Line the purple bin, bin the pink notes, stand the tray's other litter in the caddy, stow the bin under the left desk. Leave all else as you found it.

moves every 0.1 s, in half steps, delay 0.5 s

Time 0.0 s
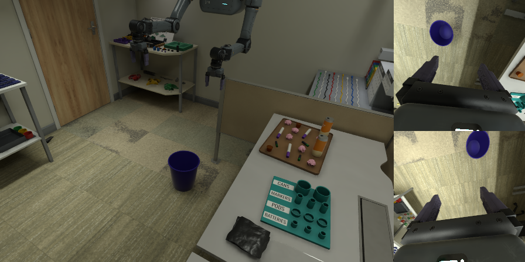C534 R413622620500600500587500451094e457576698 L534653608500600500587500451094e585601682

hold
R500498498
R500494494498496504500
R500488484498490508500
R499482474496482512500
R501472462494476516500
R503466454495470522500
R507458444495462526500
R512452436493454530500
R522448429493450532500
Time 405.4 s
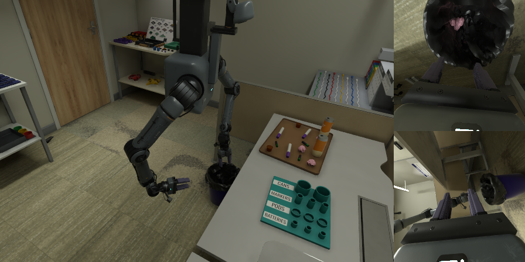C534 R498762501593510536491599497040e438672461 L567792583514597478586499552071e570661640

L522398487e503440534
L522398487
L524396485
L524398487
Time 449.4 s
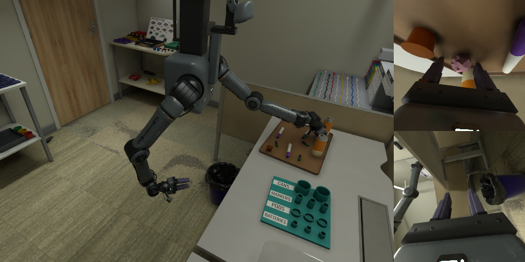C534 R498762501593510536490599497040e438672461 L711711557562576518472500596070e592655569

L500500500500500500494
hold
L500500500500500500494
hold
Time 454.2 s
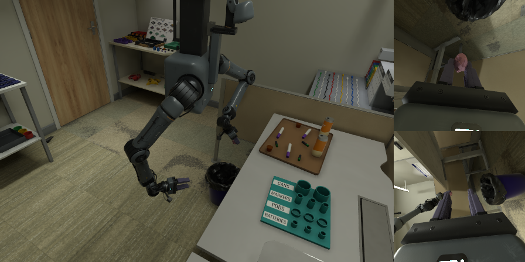C534 R498762501593510536490599497040e438672461 L580749584555582516472500596027e591645631

L474602505498502504500e434566492
L474602503498500504500e428562490
L476602503498500504500e428560482
L478602505498500504500e431556470
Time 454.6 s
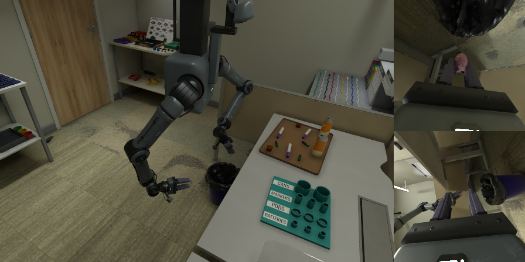C534 R498762501593510536490599497040e438672461 L574772586552584515472500596027e584659625

L486602504e433552454
L492604502e428552438
L496586500500500502500e436542438
L500560500
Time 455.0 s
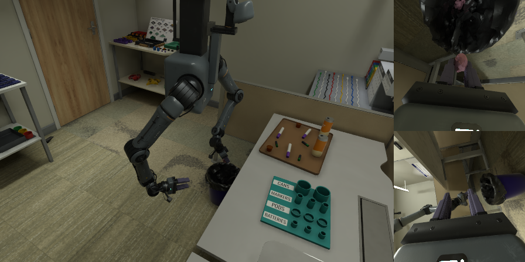C534 R498762501593510536490599497040e438672461 L568795587549586514472500596027e569674621

L504548504
L502548504
L500536502
L498516498
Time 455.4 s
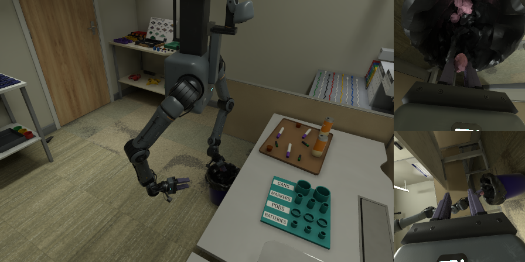C534 R498762501593510536490599497040e438672461 L565817587548586514472501596027e553685609

hold
hold
hold
hold
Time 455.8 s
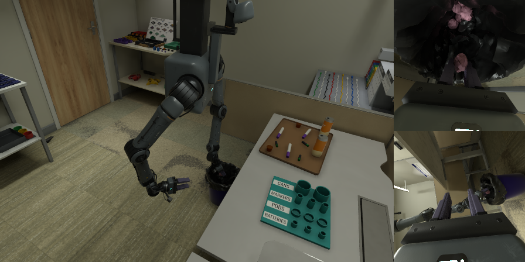C534 R498762501593510536490599497040e438672461 L565826587548587514472501596027e540690596

hold
L498502498
hold
L500500500
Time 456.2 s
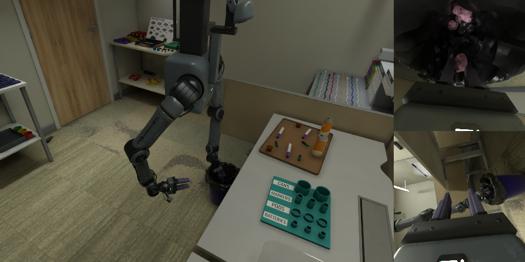C534 R498762501593510536491599497040e438672461 L566827587548587514472500596027e539690595

hold
hold
L500500500500500500533
L500500500
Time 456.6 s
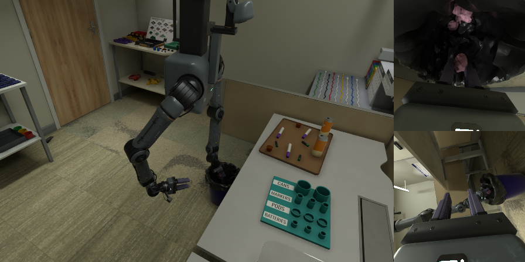C534 R498762501593510536490599497040e438672461 L565827587548587514472500596027e538690594

hold
hold
hold
hold
hold
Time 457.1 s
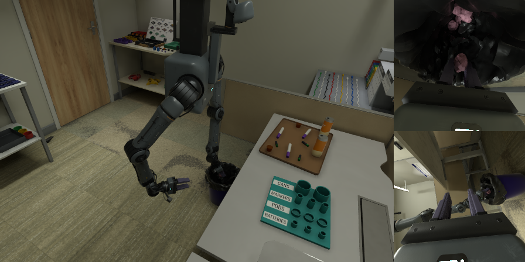C534 R498762501593510536490599497040e438672461 L565827587548587514472500596027e538690594

hold
hold
hold
L500500502
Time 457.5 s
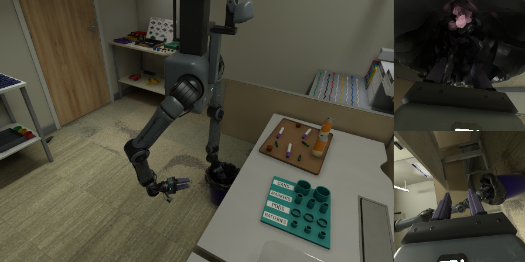C534 R498762501593510536490599497040e438672461 L565827587548587514472500596060e538690594

hold
hold
L500500500
hold
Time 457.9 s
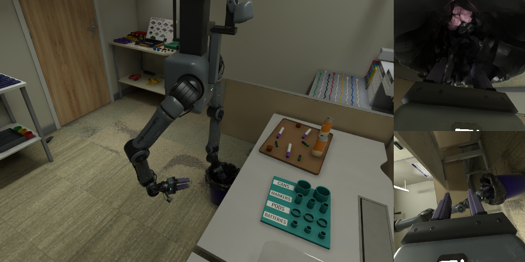C534 R498762501593510536490599497040e438672461 L565827587548587514472500596060e538690594

hold
R500492500e500492500 L502492500e502492500
R500478500e500478500 L502478500e502478500
R500462500e498462498 L500462500e508464508
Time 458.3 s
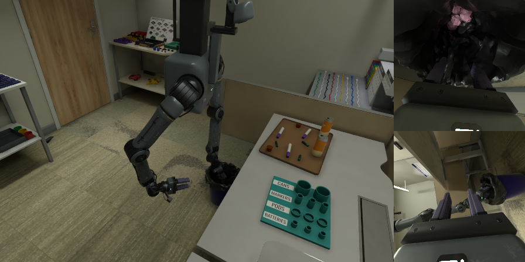C534 R498762501593510536490599497040e438672461 L565827587548587514472500596060e538690594

R500452500e496454494 L500450500e521454522
R498450500e496452494 L500448500e521452522
R500454500e498456496 L500454500e508456510
R500458500e500458500 L500458500e500460502
